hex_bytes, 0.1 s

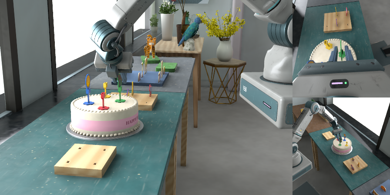R -86 269 1236, 12 70 70, 99 0 -17, 22. Camera 429, 0 26 97, 100 0 0

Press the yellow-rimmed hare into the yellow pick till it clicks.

8AA7FB7C38057E4805ABE
